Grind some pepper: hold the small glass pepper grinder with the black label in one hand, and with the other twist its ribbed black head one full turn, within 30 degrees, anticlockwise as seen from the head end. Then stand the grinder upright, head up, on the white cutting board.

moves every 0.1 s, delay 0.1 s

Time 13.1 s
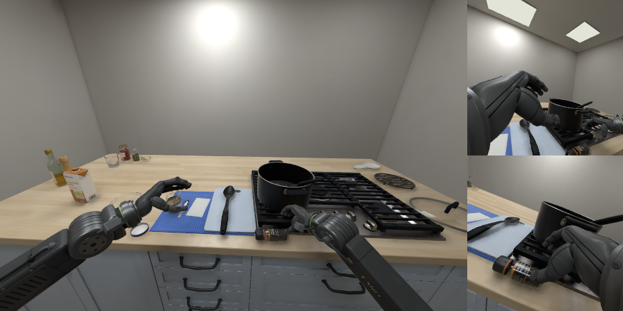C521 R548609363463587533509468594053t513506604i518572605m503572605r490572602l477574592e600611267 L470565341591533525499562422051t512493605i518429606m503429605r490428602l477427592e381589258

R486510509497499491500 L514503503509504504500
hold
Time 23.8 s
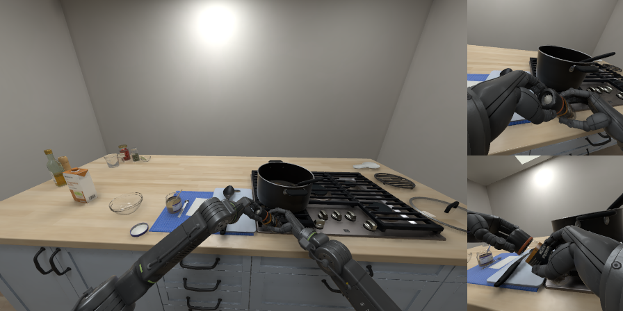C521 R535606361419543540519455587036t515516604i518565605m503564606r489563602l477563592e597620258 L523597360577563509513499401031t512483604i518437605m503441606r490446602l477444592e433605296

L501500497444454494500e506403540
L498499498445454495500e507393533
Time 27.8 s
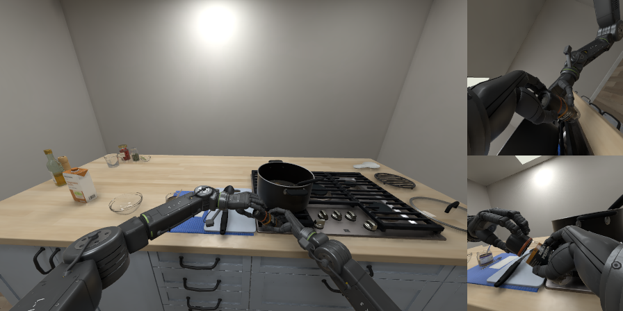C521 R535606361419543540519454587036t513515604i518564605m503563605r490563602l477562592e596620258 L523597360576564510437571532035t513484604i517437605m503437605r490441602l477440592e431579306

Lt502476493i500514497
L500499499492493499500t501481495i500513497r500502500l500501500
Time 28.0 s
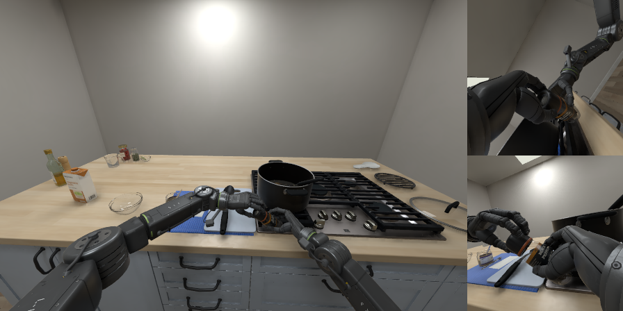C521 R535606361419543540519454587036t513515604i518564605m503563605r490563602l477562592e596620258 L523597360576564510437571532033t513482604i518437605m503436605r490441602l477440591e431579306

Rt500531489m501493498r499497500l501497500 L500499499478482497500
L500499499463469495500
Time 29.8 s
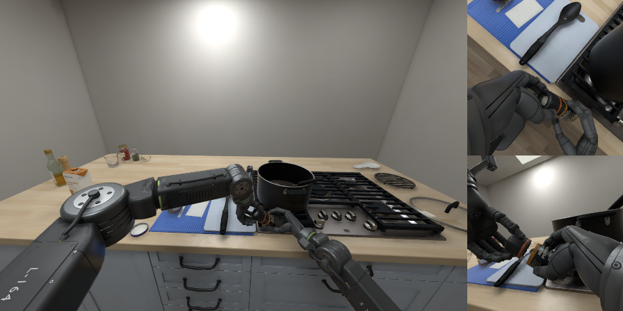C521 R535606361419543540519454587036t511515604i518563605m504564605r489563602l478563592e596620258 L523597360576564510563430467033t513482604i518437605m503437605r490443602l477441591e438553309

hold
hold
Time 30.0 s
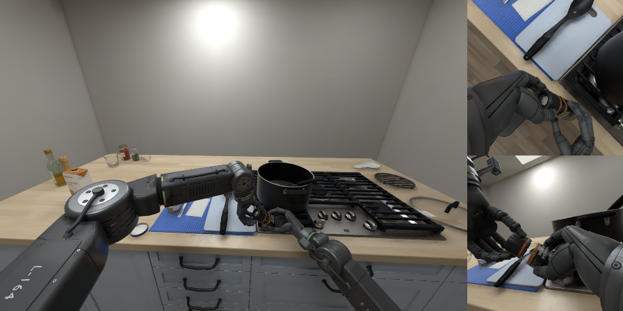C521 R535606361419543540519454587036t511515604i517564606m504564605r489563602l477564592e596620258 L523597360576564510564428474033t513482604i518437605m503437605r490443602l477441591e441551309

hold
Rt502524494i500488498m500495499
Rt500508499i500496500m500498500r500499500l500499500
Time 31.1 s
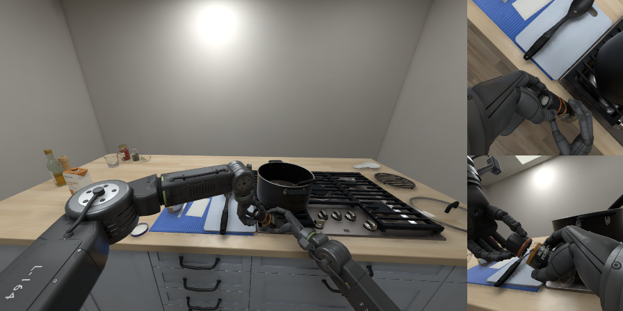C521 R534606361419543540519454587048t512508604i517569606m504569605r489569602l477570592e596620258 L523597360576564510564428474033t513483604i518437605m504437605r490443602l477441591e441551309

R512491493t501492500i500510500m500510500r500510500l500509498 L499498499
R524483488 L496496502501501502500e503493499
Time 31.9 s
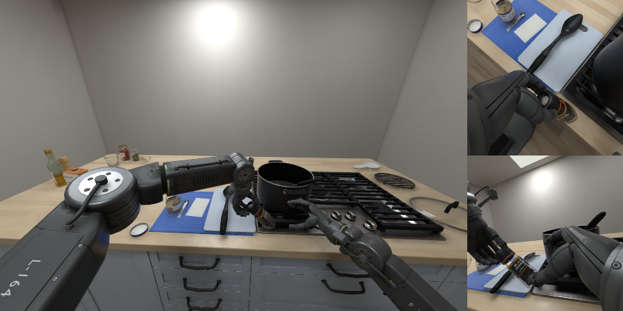C521 R551592354419543540519454587066t513500604i517579606m503579605r489579603l477580590e611609252 L517593366565575507572442462033t513483604i517437605m503437605r490443602l477441591e444544308

R504492497 L485490521508513519500e524487496
L488492520507514519500e525493497
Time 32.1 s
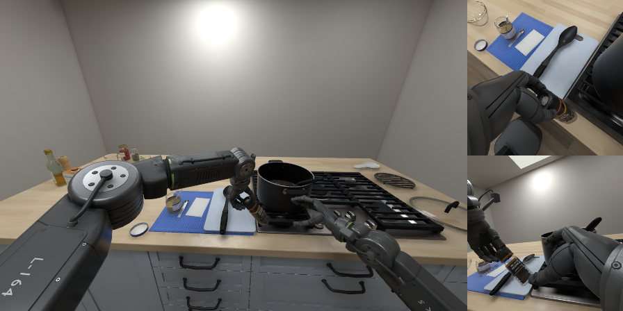C521 R553589354419543540519454587066t513500604i517579606m503579605r489579603l477580590e613606251 L515591370558581507574451454033t513482604i517437605m503437605r490443602l477441591e448540307

L490494519507514519500e525500499
R499499499 L493498517506515518500e525503499
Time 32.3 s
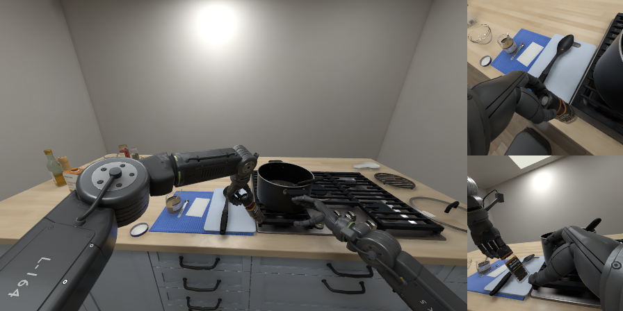C521 R553589353419543540519454587066t513500604i517579606m503579605r489579603l477580590e613606251 L513590374549587505575461446033t513482604i517437605m503437605r490443602l477441591e452539306

L494501516505515518500e525508500
L497504514504516518500e525515502
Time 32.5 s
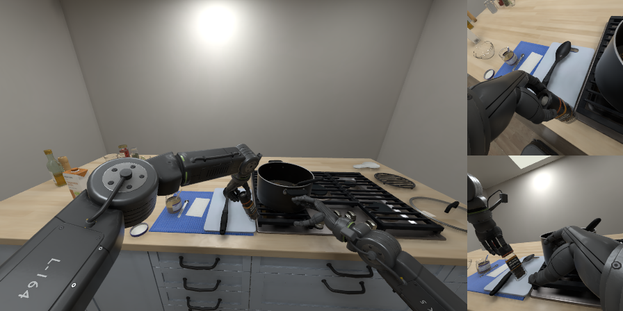C521 R553589354419543540519454587066t513500604i517579606m503579605r489579603l477580590e613606251 L511590377538593504573473436033t513483604i517437605m503437605r490443602l477441591e457539306

L499507513504516519500e525522503
L502511512503516518500e526527502
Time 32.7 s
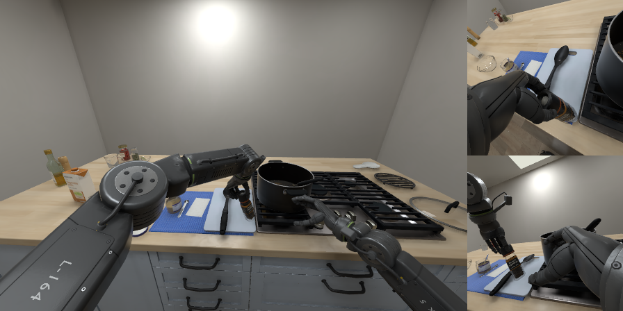C521 R553589354419543540519454587066t513500604i517579606m503579605r489579603l477580590e613606251 L511591379530595503570480431033t513483604i517437605m503437605r490443602l477441591e459540306

L503514511502516518500e529529501
L504517510501515517500e531528498
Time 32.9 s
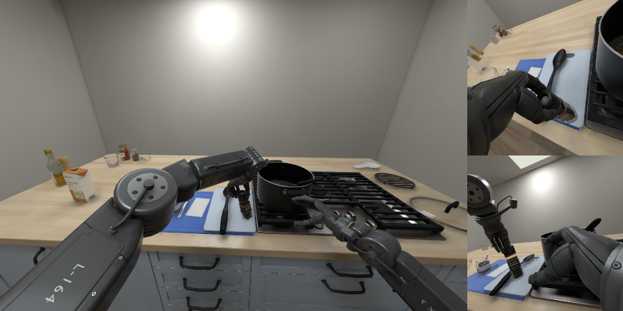C521 R553589354419543540519454587066t513500604i517579606m503579605r489579603l477580590e613606251 L511593382518598502563490423033t513483604i517437605m503437605r490443602l477441591e465546306

L505518508500515516500e533527496
L504518505500512513500e528524496
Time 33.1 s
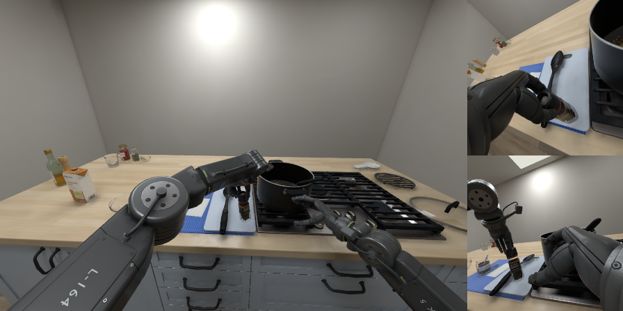C521 R553589354419543540519454587066t513500604i517579606m503579605r489579603l477580590e613606251 L511595383510599501559494419033t513483604i517437605m503437605r490443602l477441591e468548306

L502516503500508509500
L500511501
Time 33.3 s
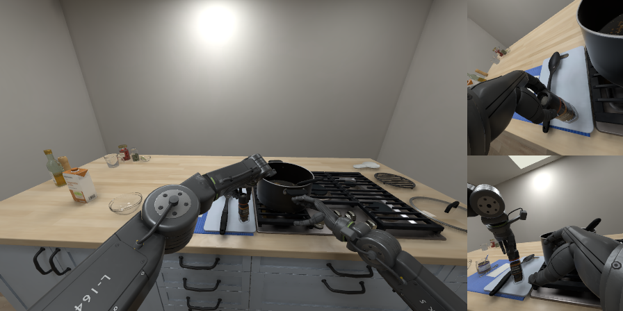C521 R553589354419543540519454587066t513500604i517579606m503579605r489579603l477580590e613606251 L512599385502600500552499415033t513483604i517437605m503437605r490443602l477441591e474554305

L499506499501502502500
hold
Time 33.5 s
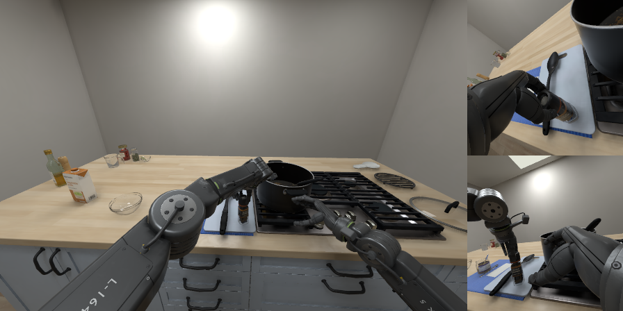C521 R553589354419543540519454587066t513500604i517579606m503579605r489579603l477580590e613606251 L512601385500600500551500414033t513483604i517437605m503437605r490443602l477441591e475555305

hold
hold
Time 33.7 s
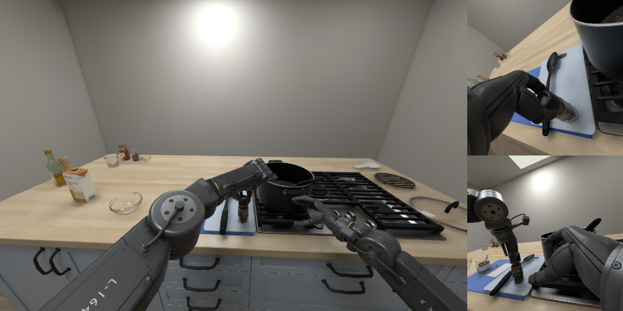C521 R553589354419543540519454587066t513500604i517579606m503579605r489579603l477580590e613606251 L512601385500600500551500414033t513483604i517437605m503437605r490443602l477441591e475555305

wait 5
L497500498
L498503498
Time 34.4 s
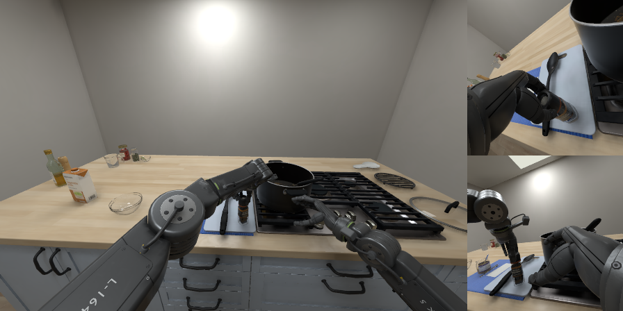C521 R553589354419543540519454587066t513500604i517579606m503579605r489579603l477580590e613606251 L512601385500600500551500414033t513483604i517437605m503437605r490443602l477441591e474555305

L498505498
L498506497
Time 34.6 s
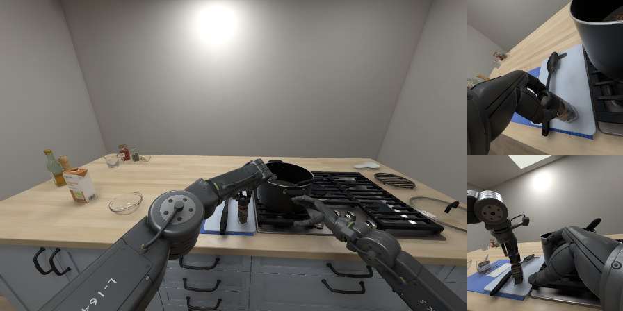C521 R553589354419543540519454587066t513500604i517579606m503579605r489579603l477580590e613606251 L512602385500600500551500414033t513483604i517437605m503437605r490443602l477441591e474555305

L498506497
L498506498
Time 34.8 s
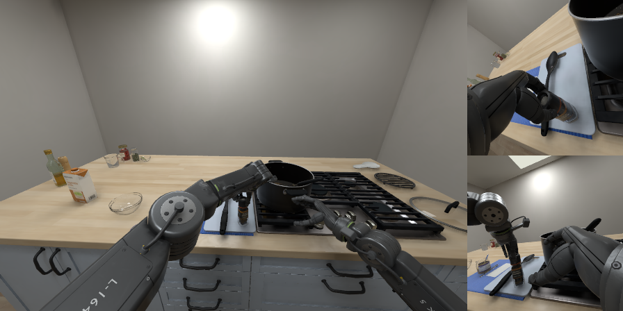C521 R553589354419543540519454587066t513500604i517579606m503579605r489579603l477580590e613606251 L512603385500600500551500414033t513483604i517437605m503437605r490443602l477441591e474556305

L498506498t501473491
L499506498
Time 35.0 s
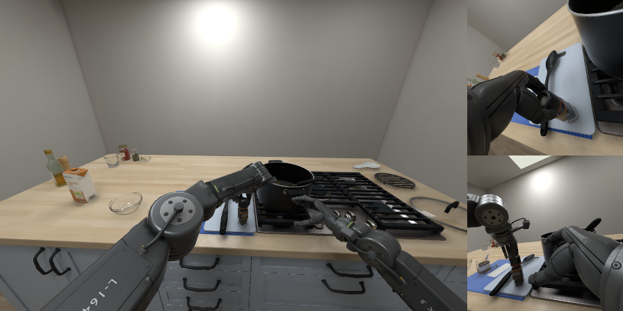C521 R553589354419543540519454587066t513500604i517579606m503579605r489579603l477580590e613606251 L512604385500600500551501414033t513483604i517437605m503437605r490443602l477441591e474556306

L499498498
hold
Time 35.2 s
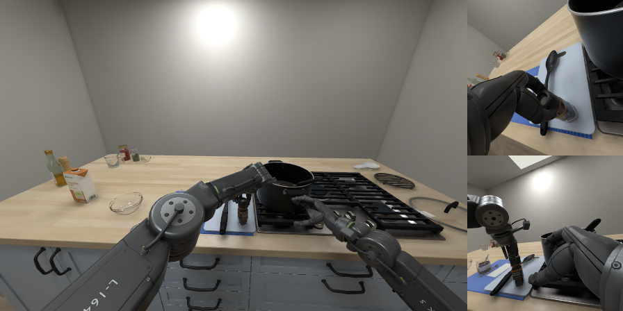C521 R553589354419543540519454587066t513500604i517579606m503579605r489579603l477580590e613606252 L512604386500600501551501414033t512483604i517437605m503437605r490443602l477441591e474557306

hold
hold
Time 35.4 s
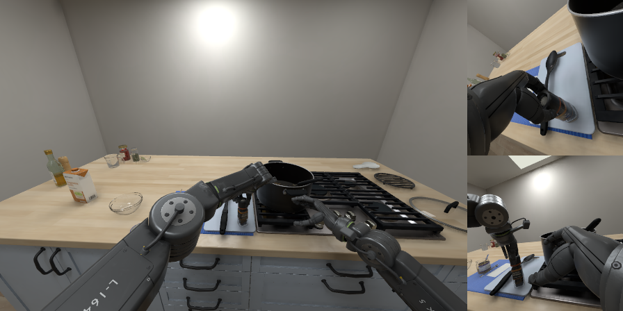C521 R553589354419543540519454587066t513500604i517579606m503579605r489579603l477580590e613606251 L512604385500600501551501414033t512483604i517437605m503437605r490443602l477441591e474557306

L498499497
hold
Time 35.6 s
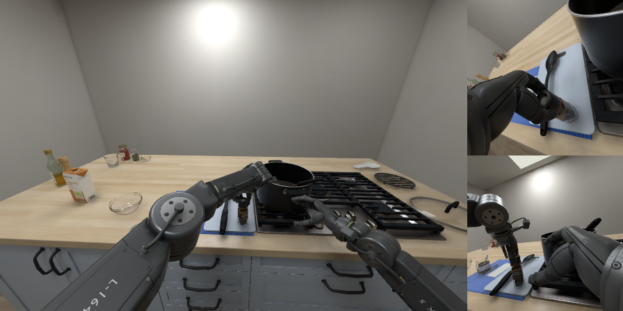C521 R553589354419543540519454587066t513500604i517579606m503579605r489579603l477580590e613606251 L512604385500600500551501414033t512483604i517437605m503437605r490443602l477441591e474556306

L498500498t501486497i500509498m500505499
Lt500500499i500501500m500501500
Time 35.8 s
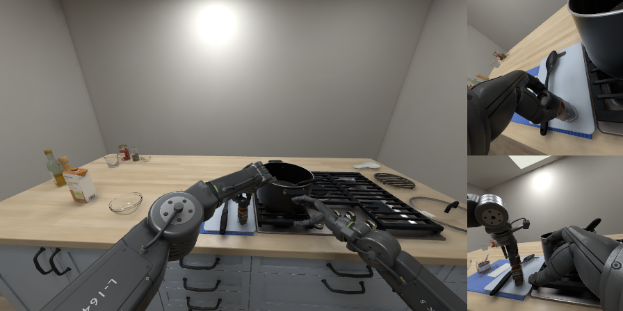C521 R553589354419543540519454587066t513500604i517579606m503579605r489579603l477580590e613606251 L512604385500600501551501414033t512483604i517437605m503437605r490443602l477441591e474556306

Lt500501500i500499500m500499500r500499500l500499500
Lt500501500i500498500m500498500r500498500l500498500
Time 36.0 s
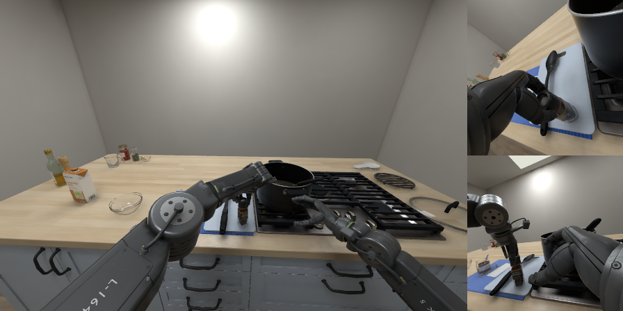C521 R553589354419543540519454587066t513500604i517579606m503579605r489579603l477580590e613606251 L512604385500600500551501414036t511485604i517437605m503436605r490443602l477441591e474557306

Lt500501500i500497500m500497500r500497500l500497500
Lt500501500i500497500m500497500r500496500l500496500
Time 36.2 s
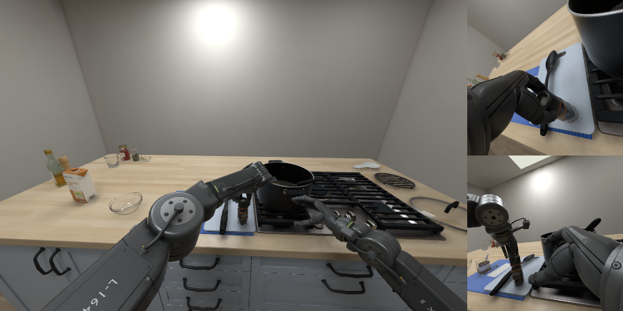C521 R553589354419543540519454587066t513500604i517579606m503579605r489579603l477580590e613606251 L512604385500600500551500414038t511486604i517435605m503435605r490442602l477440591e474557306

Lt501505500i500496500m500496500r500491500l500493500
Lt501504500i500498500m501498500r500492500l500494500
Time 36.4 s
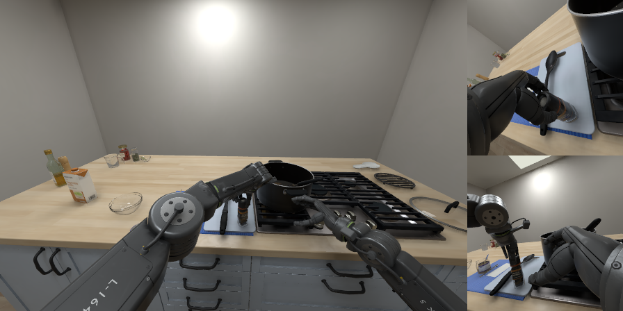C521 R553589354419543540519454587066t513500604i517579606m503579605r489579603l477580590e613606251 L512604385500600500551500414040t511486604i517433605m503433605r490439602l477437592e474557306

Lt501502500m501500500l500495500
Ll500497500
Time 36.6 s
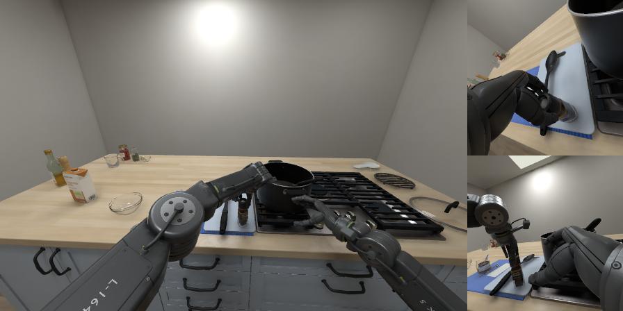C521 R553589354419543540519454587066t513500604i517579606m503579605r489579603l477580590e613606251 L512604385500600500551500414045t512490604i517432605m503432605r490433602l477432592e474557306

L498495498t500505500i500495500m500495500r500494500l500493500
L499487498t500511500i500490500m500489500r500489500l500492499
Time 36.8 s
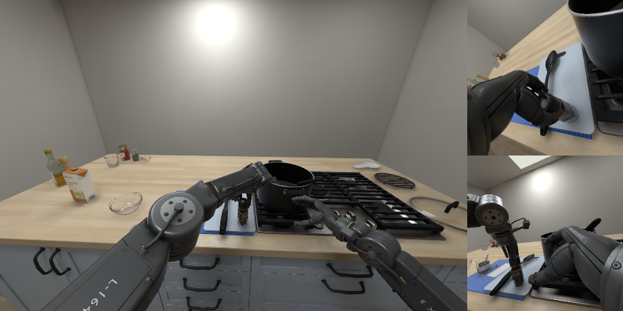C521 R553589354419543540519454587066t513500604i517579606m503579605r489579603l477580590e613606251 L512604385500600500551500414045t512490604i517432605m504432605r490432602l477431592e474557306

L498475496501500499500t500512500i500488500m500488500r500488500l500492498
L496462492503500498500
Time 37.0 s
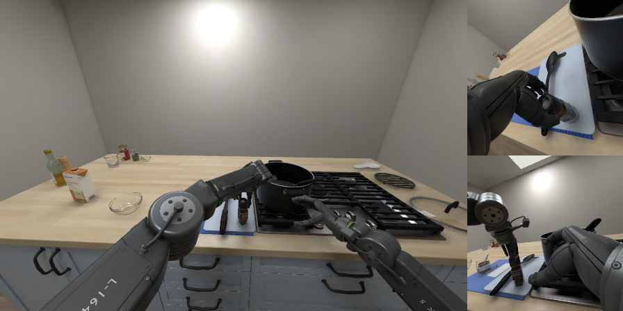C521 R553589354419543540519454587066t513500604i517579606m503579605r489579603l477580590e613606251 L512601385500600501551500414063t512498604i517423606m503423605r489423602l477423591e474555305

L493457485508500496500i500497500
L490460477514500494500e447457503
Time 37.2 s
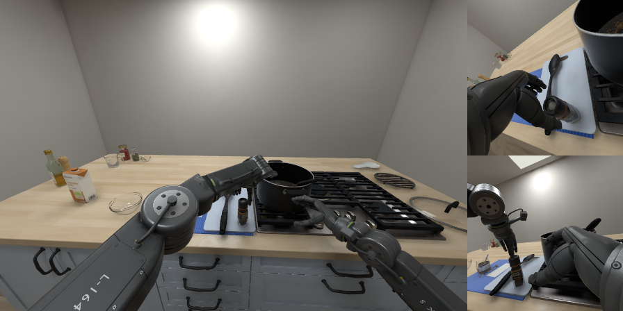C521 R553589354419543540519454587066t513500604i517579606m503579605r489579603l477580590e613606251 L511596384501600502551502414069t512502604i517420606m504420605r489420602l477421590e472553306

L487468471518500493500e445452497
L485477468519500492500e451453491
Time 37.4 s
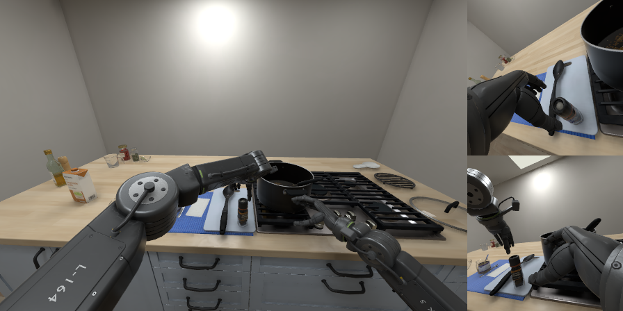C521 R553589354419543540519454587066t513500604i517579606m503579605r489579603l477580590e613606251 L510588380505599514551510414070t512502604i517420606m504419605r489419602l477421590e459542307

L486484471516500492500e463462489
L489489477512500494500
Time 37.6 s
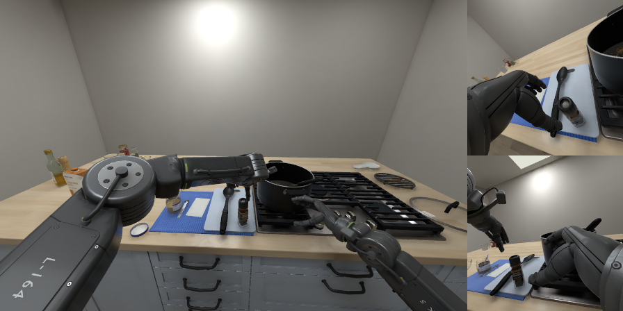C521 R553589354419543540519454587066t513500604i517579606m503579605r489579603l477580590e614606251 L508585376510596525551517416070t512502604i517420606m504419605r489419602l477421590e451534305

L493492485508500496500
L496496491
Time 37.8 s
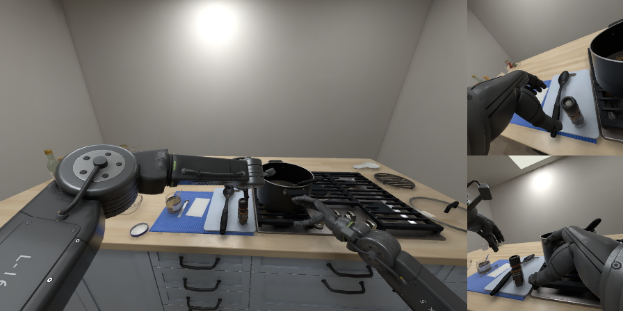C521 R553589354419543540519454587066t513500604i517579606m503579605r489579603l477580590e614606251 L507583374512595530552520417070t512502604i517420606m504419605r489419602l477421590e449532304

hold
hold
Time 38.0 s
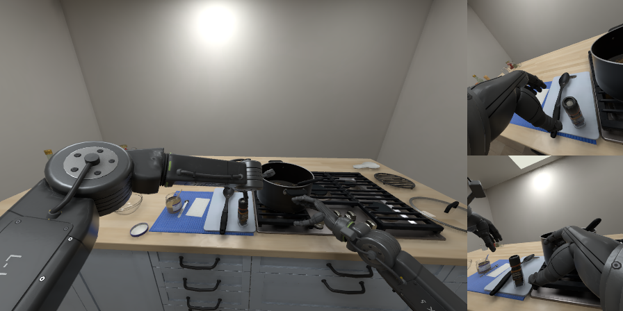C521 R553589354419543540519454587066t513500604i517579606m503579605r489579603l477580590e613606251 L507583372513594532552521417070t512502604i517420606m504419605r489419602l477421590e447531303

hold
hold
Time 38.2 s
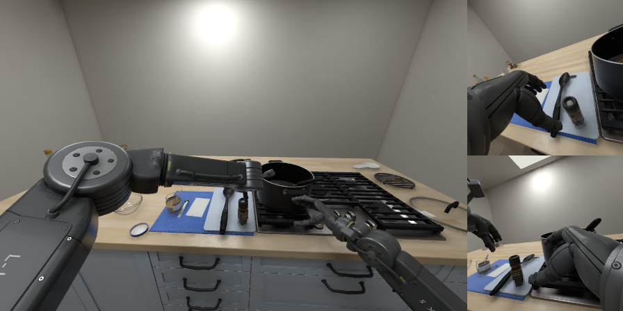C521 R553589354419543540519454587066t513500604i517579606m503579605r489579603l477580590e613606251 L507583372513594532552521417070t512502604i517420606m504419605r489419602l477421590e447530303

hold
hold
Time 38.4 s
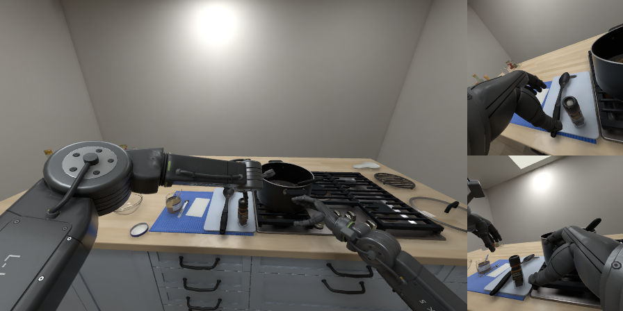C521 R553589354419543540519454587066t513500604i517579606m503579605r489579603l477580590e613606251 L507583372513594532552521417070t512502604i517420606m504419605r489419602l477421590e447530303

hold
hold
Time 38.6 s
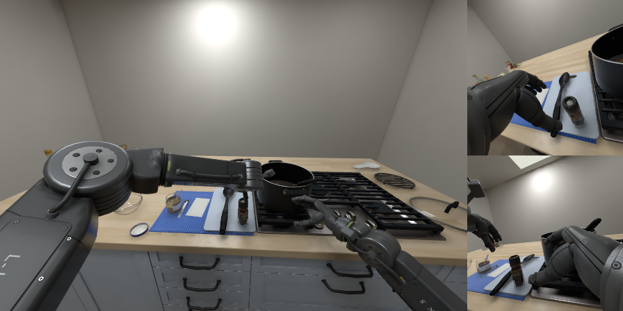C521 R553589354419543540519454587066t513500604i517579606m503579605r489579603l477580590e613606251 L507583372513594532552521417070t512502604i517420606m504419605r489419602l477421590e447530303

hold
hold
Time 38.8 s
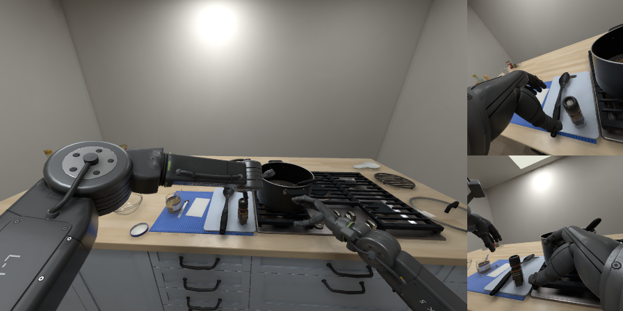C521 R553589354419543540519454587066t513500604i517579606m503579605r489579603l477580590e613606251 L507583372513594532552521417070t512502604i517420606m504419605r489419602l477421590e447530303

done
